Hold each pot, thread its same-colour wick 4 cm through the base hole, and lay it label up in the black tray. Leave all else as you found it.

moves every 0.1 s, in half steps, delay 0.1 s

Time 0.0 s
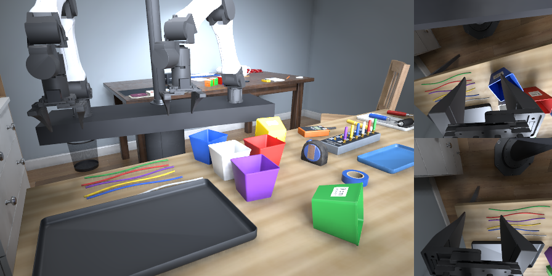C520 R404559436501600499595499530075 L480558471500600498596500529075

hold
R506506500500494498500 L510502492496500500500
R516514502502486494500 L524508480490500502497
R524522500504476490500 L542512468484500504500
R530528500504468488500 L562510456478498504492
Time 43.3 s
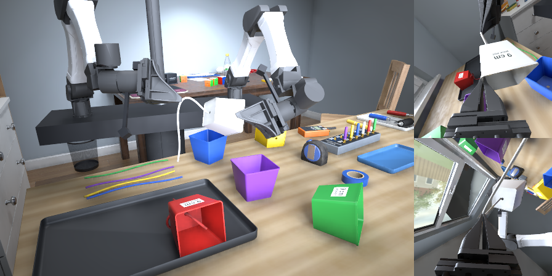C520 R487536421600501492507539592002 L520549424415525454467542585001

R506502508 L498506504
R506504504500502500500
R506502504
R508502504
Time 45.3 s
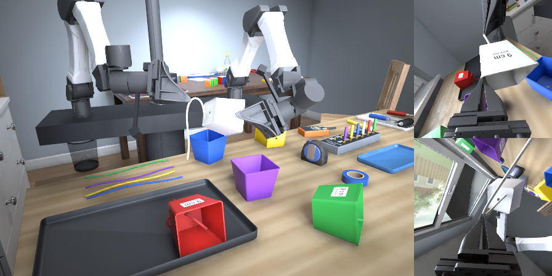C520 R492537424599501489509540591002 L520549424415525454467542585001

hold
hold
hold
hold
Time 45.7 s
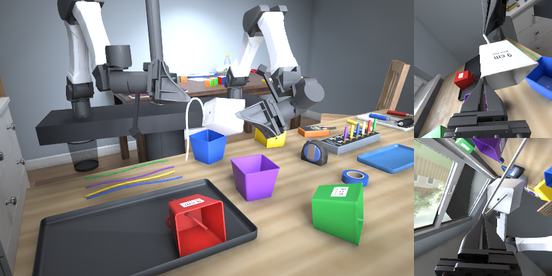C520 R492537424599501489509540591002 L520549424415525454467542585001

hold
hold
hold
hold
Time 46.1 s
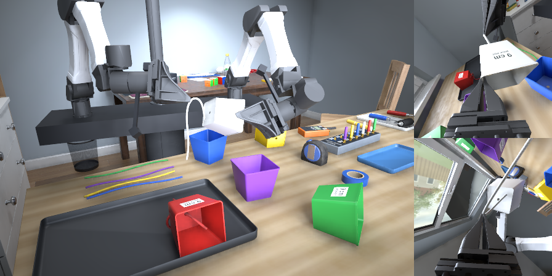C520 R492537424599501489509540591002 L520549424415525454467542585001

hold
hold
hold
hold
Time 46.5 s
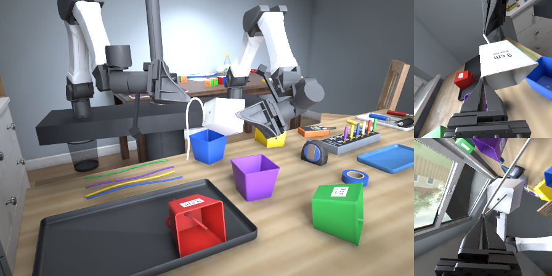C520 R492537424599501489509540591002 L520549424415525454467542585001

hold
hold
hold
hold
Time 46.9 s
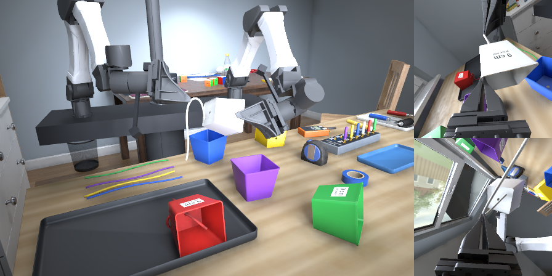C520 R492537424599501489509540591002 L520549424415525454467542585001

hold
hold
hold
hold
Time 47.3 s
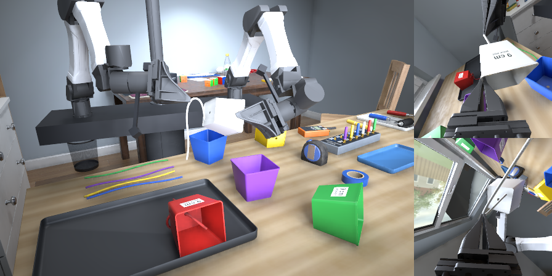C520 R492537424599501489509540591002 L520549424415525454467542585001

hold
hold
hold
hold
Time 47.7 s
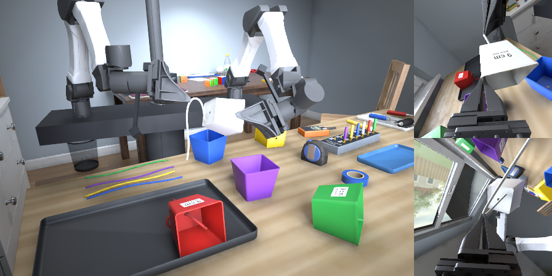C520 R492537424599501489509540591002 L520550424415525454467542585001

R494500500498500500500
R486492498498500498500
R478490498
R470488490498500498500
R468484484498500498500
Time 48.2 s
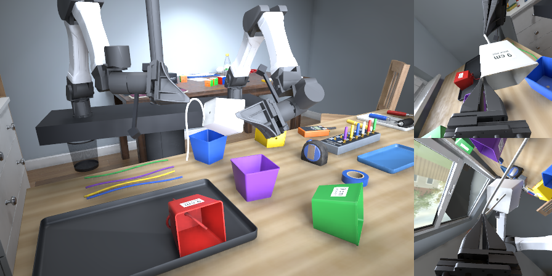C520 R490538424599501490509539592002 L520550424415525454467542585001

R472482482
R476476482
R478468480496498498500
R482468480
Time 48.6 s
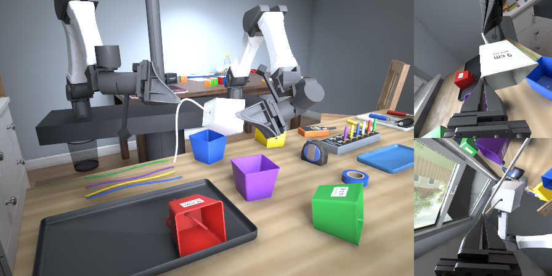C520 R485537420599501489509539591002 L520550424415525454467542585001

R488472482
hold
R498478494
hold
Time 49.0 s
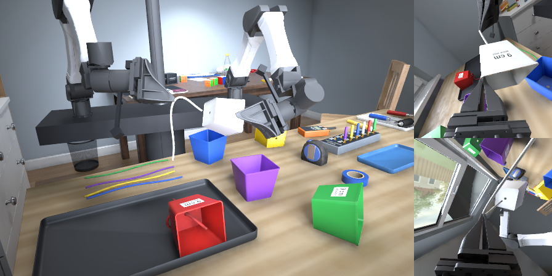C520 R482535418599501490509539591002 L520550424415525454467542585001

hold
hold
hold
hold
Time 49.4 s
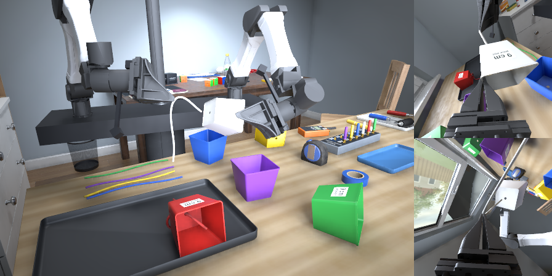C520 R482535418599501490509539592002 L520550424415525454467542585001

hold
hold
hold
hold
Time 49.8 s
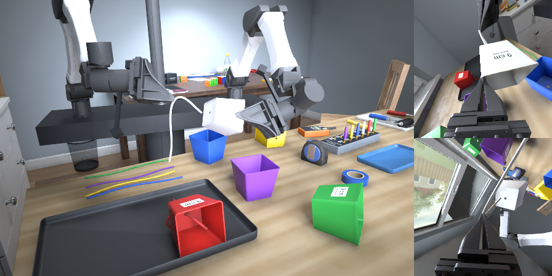C520 R482535418599501490509539591002 L520550424415525454467542585001

hold
hold
hold
hold
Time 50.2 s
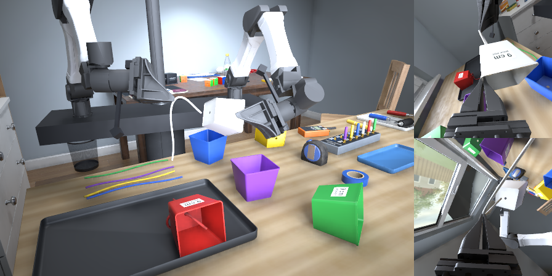C520 R482535418599501490509539591002 L520550424415525454467542585001

hold
hold
hold
hold
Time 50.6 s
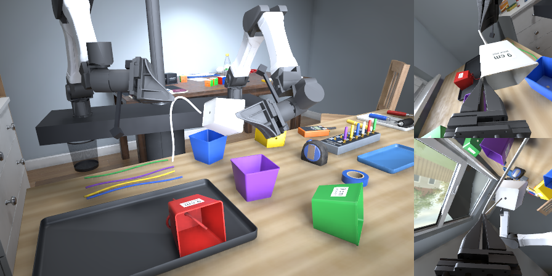C520 R482535418599501490509539591002 L520550424415525454467542585001

hold
hold
hold
hold
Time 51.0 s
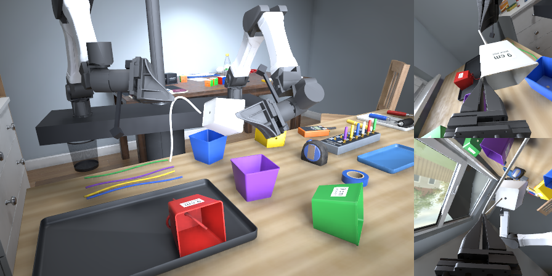C520 R482535418599501490509539591002 L520550424415525454467542585001

hold
hold
hold
hold
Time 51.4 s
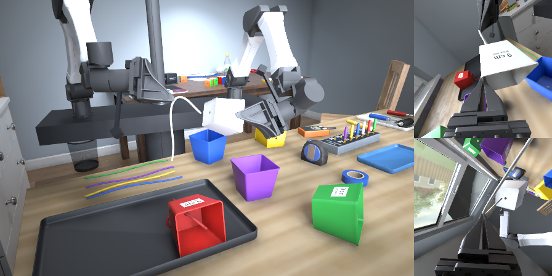C520 R482535418599501490509539591002 L520550424415525454467542585001

hold
hold
hold
hold
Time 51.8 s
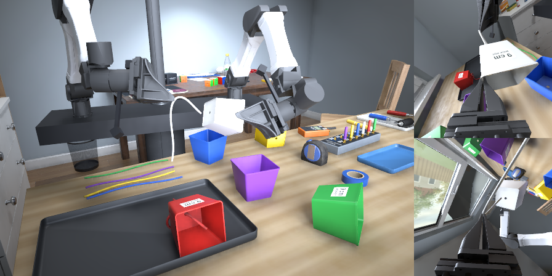C520 R482535418599501490509539591002 L520550424415525454467542585001

hold
hold
hold
hold
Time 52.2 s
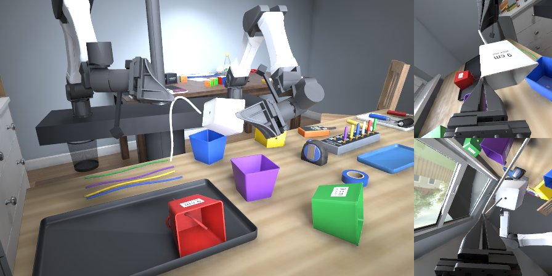C520 R482535418599501490509539591002 L520550424415525454467542585001

hold
hold
hold
hold
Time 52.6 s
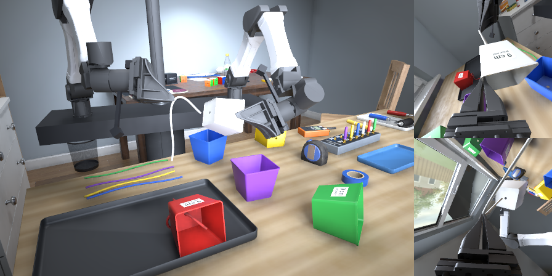C520 R482535418599501490509539591002 L520550424415525454467542585001

hold
hold
hold
hold
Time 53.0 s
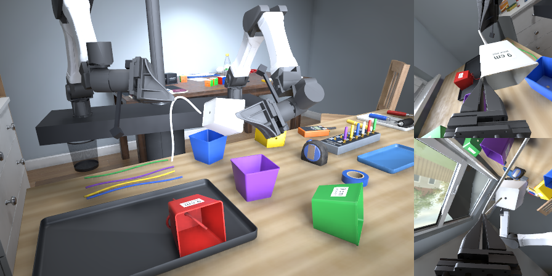C520 R482535418599501490509539591002 L520550424415525454467542585001

hold
hold
hold
hold
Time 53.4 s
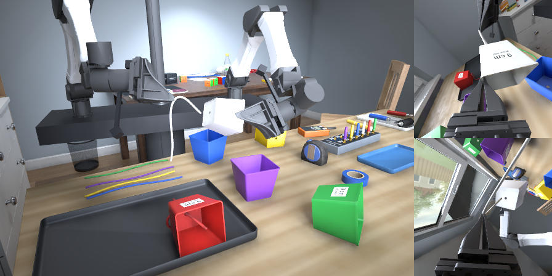C520 R482535418599501490509539591002 L520550424415525454467542585001

hold
hold
hold
hold
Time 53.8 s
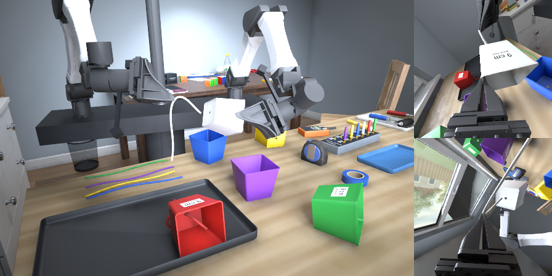C520 R482535418599501490509539591002 L520550424415525454467542585001

hold
hold
hold
hold
hold
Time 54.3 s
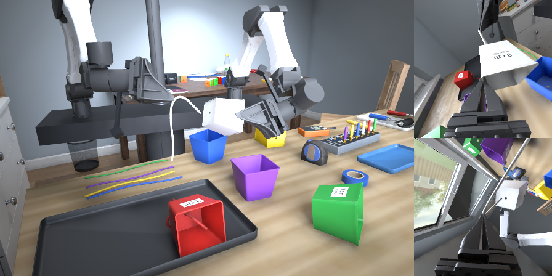C520 R482535418599501490509539591002 L520550424415525454467542585001

hold
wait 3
R500498500502500494500 L498508504502502506500
R500512502506500492500 L498508504500502508500
R498520500508502488500 L498510502500500510500
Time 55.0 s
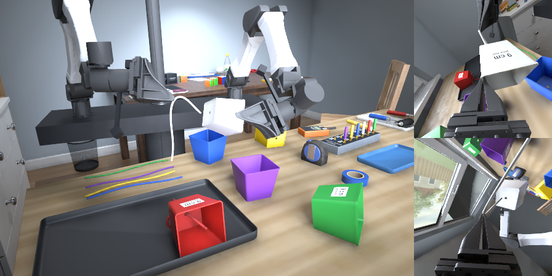C520 R482535418599500490510539592002 L519550424414525455467542585001

R498526498510502488500 L494512504500500512500
R496526498510502488500 L494512506500502510500
R496522500510502492500 L494510508500502508500
R496516500506502496500
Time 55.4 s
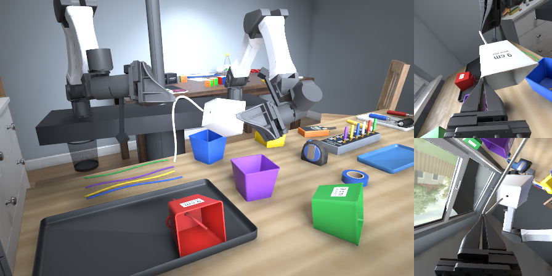C520 R483536417599490489514534593002 L519550424414519453464542584001

hold
L494508506502504504500
hold
hold
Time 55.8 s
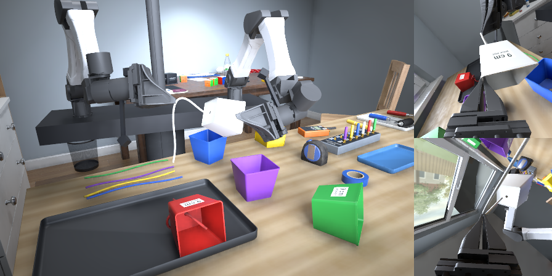C520 R483536417599489489514533593002 L519550424414518453464542583001

hold
hold
hold
hold
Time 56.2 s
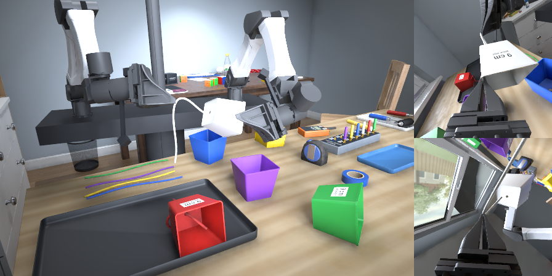C520 R483536417599489489514533593002 L519550424413518453464541583001

hold
hold
hold
hold
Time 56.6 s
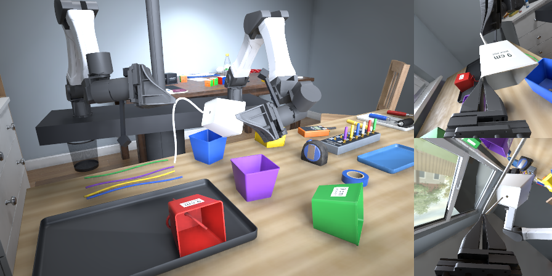C520 R483536417599489489514533593002 L519550424413518453464541583001

hold
hold
hold
hold
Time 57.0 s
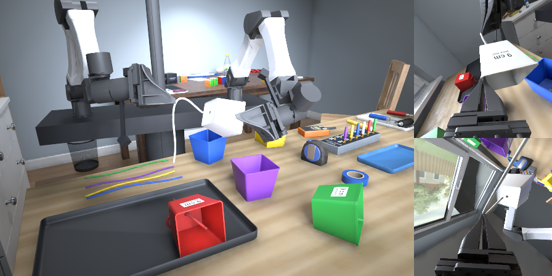C520 R483536417599489489514533593002 L519550424413518453464541583001

hold
hold
hold
hold
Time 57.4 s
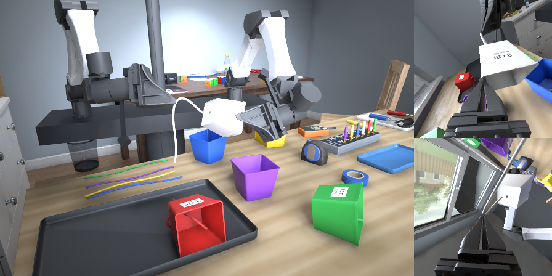C520 R483536417599489489514533593002 L519550424413518453464541584001

hold
hold
hold
hold
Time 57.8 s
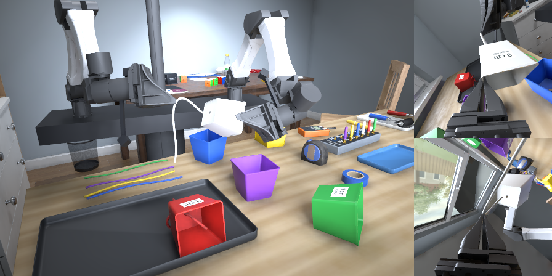C520 R483536417599489489514533593002 L519550424413518453464541584001

R506514504502504502500
R516514508
R516512506500502502500
R516506504500500500500
R512506500500498500500
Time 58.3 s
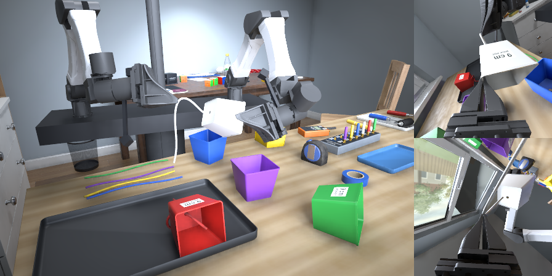C520 R485536418599489488515534593002 L519550424413518453464541584001

hold
hold
hold
hold
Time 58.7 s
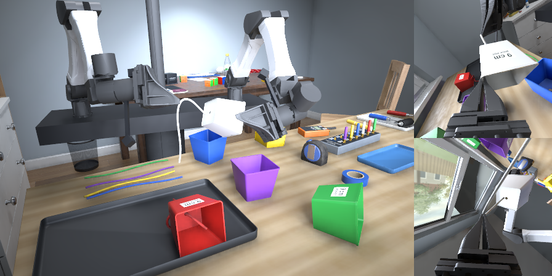C520 R485537419599489488515534593002 L519550424413518453464541584001

hold
hold
hold
hold
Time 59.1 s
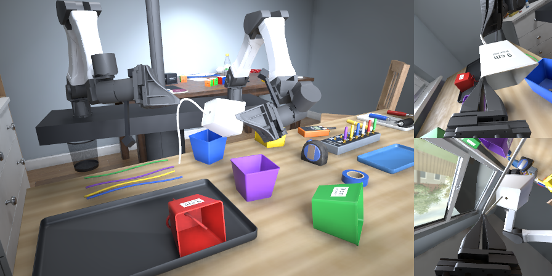C520 R485537419599489488515534593002 L519551424413518453464541584001

hold
hold
hold
hold
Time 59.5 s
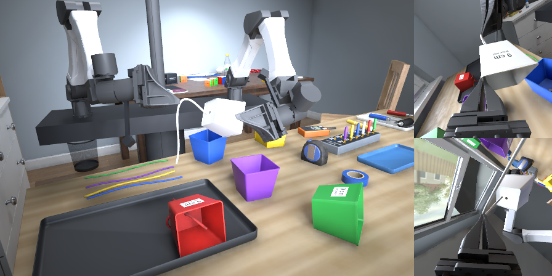C520 R485537419599489488515534593002 L519551424413518453464541584001

hold
hold
hold
hold
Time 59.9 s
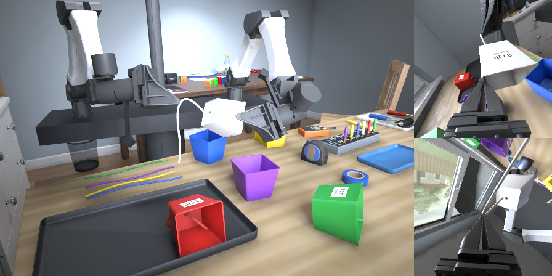C520 R485537419599489488515534593002 L519551424413518453464541584001

hold
hold
hold
hold
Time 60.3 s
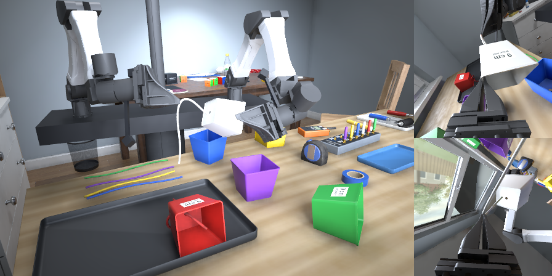C520 R485537419599489488515534593002 L519551424413518453464541584001

hold
hold
hold
hold
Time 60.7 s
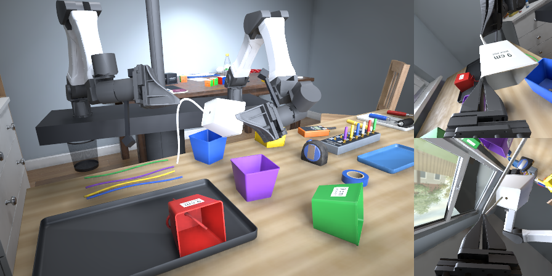C520 R486537419599489488515534593002 L519551424413518453464541584001

hold
hold
hold
hold
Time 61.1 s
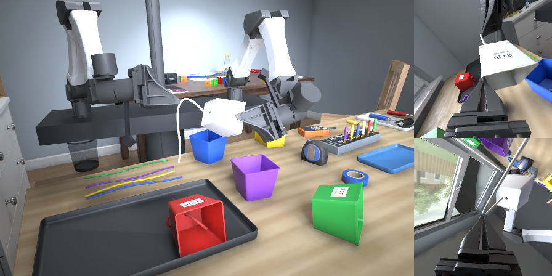C520 R486537419599489488515534593002 L519551424413518453464541584001

hold
hold
hold
hold
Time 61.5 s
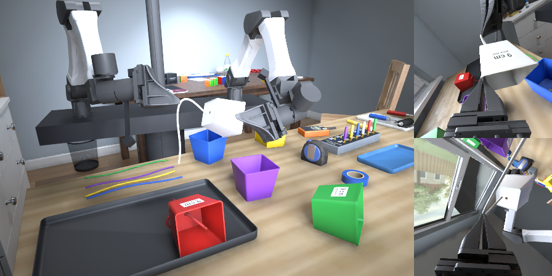C520 R486537419599489488515534593002 L519551424413518453464541584001

hold
hold
hold
hold
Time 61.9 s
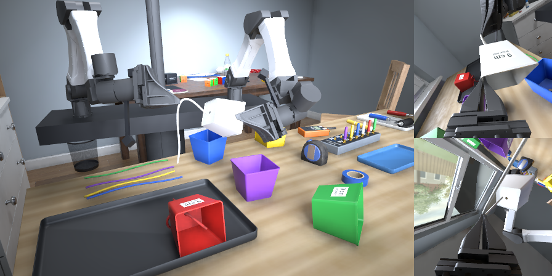C520 R486537419599489488515534593002 L519551424413518453464541584001

hold
hold
hold
hold
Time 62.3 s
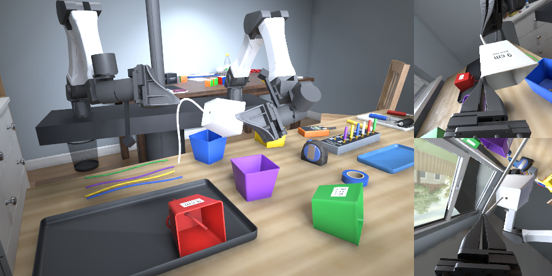C520 R486537419599489488515534593002 L519551424413518453464541584001

hold
hold
hold
hold
